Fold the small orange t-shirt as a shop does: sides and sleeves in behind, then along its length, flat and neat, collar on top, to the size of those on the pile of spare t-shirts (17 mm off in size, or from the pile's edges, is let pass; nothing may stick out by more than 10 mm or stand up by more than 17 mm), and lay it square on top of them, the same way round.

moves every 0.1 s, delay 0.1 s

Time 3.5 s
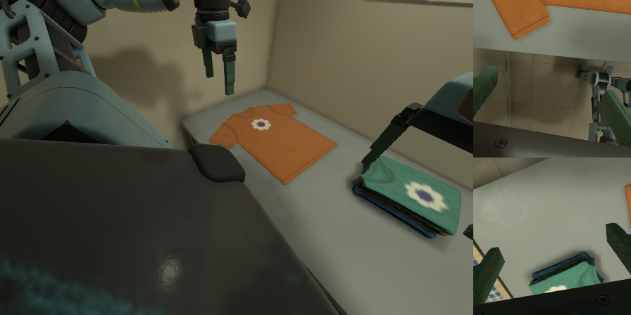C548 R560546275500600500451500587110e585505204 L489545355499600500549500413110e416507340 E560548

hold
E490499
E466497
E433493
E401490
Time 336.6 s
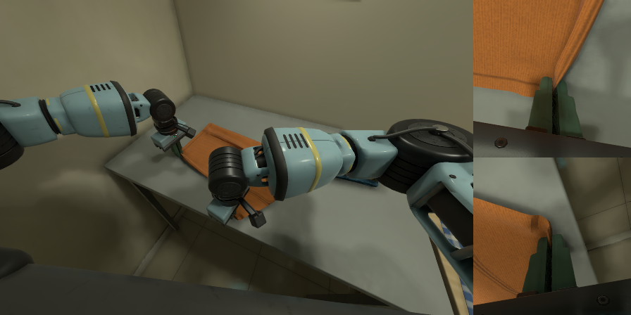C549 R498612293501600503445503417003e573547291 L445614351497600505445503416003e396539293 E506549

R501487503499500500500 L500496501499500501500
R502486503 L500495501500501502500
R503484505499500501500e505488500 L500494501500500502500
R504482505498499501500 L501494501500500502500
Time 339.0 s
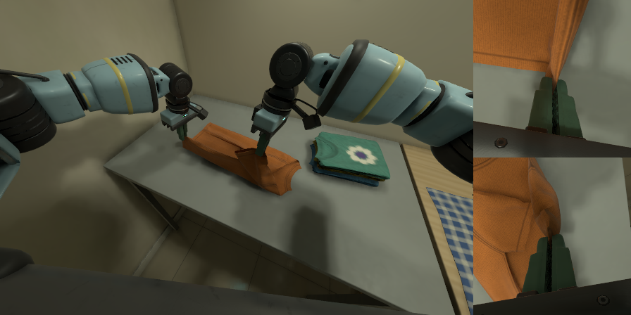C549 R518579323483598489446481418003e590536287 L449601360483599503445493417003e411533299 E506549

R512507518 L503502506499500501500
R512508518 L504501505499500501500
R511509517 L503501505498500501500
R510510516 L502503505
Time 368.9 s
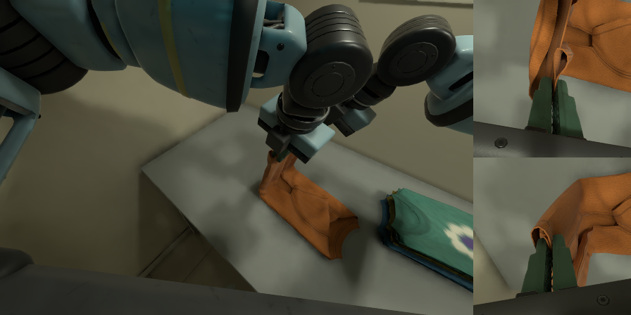C549 R546566328471591528561540432004e622533267 L524567308502597525566517427004e447506296 E506549

R475500508501496500500 L477500506500496500500 B498493482
R474500508501496500500 L476500506500496500500e479496499 B498492481
R472500508500496500500 L475500505500496500500 B498492480
R471500508500496500500 L475500505500495500500 B497491479
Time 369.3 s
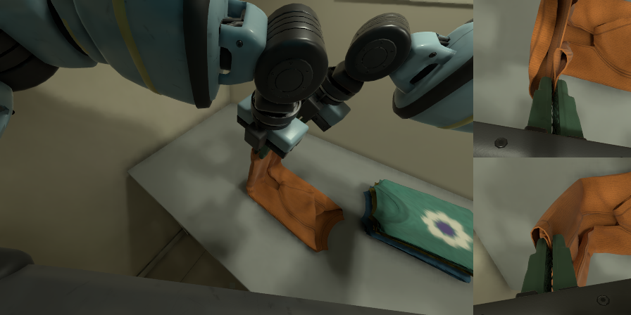C549 R535566331469591527565541436004e614533274 L515568311500597525570518431004e438505296 E506549

R469500509500496500500e475496516 L473500506500495500500 B497491477
R469500508500495501500e475497515 L472499505500496500500 B497491477
R468500507500495501500e474496514 L471499504500496500500 B497490477
R467501507501495500500e472498514 L471500504500495501500 B497490477
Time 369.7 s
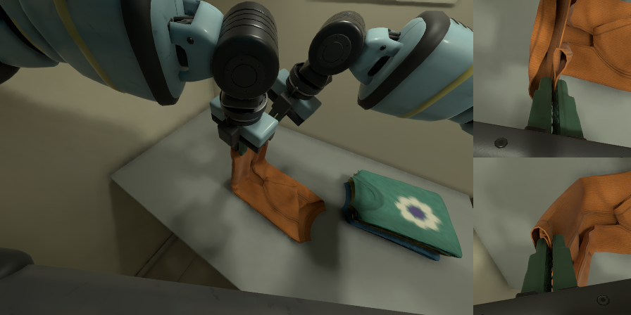C549 R520566335467591523570540441004e602531282 L501567313499597525575517436004e426505295 E506549

R467498507501495500500 L471499504500495501500 B497490476
R467501505500496500500 L470501503500495500500 B497490475
R467499505500496500500 L470500503500495500500 B498490476
R467500504500495500500 L471500502500495500500e475499491 B498491477
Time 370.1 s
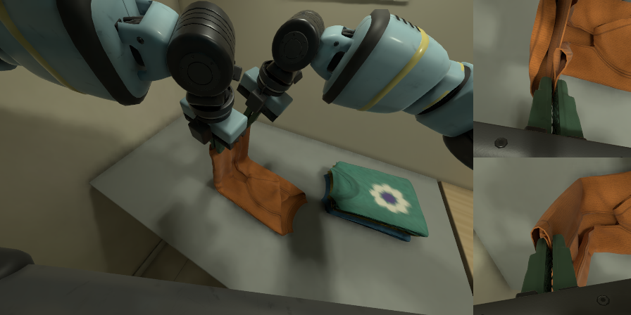C549 R506566338465591521574541446004e589531287 L488567314497597525580518442004e414506292 E506549

R467500504500495500500 L472500502500495500500 B497491477
R468500503501496500500 L472500500500495500500 B497491478
R470500502501496500500 L473500500500496500500 B497491478
R472500502500496501500e473496504 L475500500500496501500 B498491479
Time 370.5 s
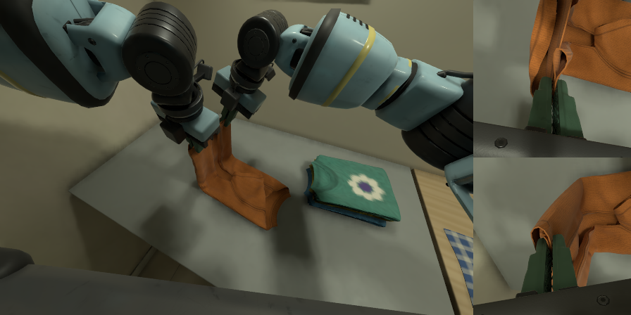C549 R491566340464591519578541452004e576531291 L476568315495597524584517448004e403507289 E506549

R473500502500496501500 L476500500500496501500 B498492480
R474500501501496500500 L478500500500496500500 B498492482
R475501500500497500500 L479501499500497500500 B498493484
R478499500500497500500 L480500498500497500500 B498494485
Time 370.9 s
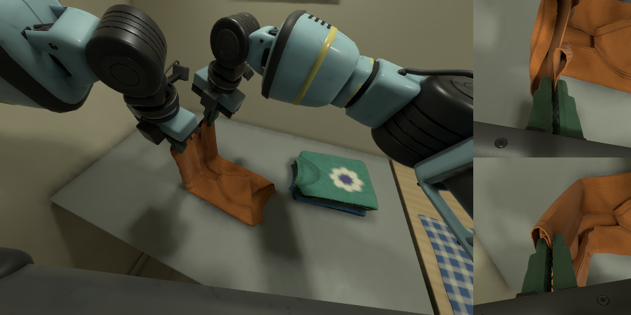C549 R481567340463591517580541456004e566531291 L467568315493597524586518452004e395509285 E506549

R481500500500497500500 L483500499500497500500 B498494486
R483500500 L485500499500497500500 B498495487
R486500500501498500500 L488500499 B499496489
R488500500 L489500499500499500500 B499496492
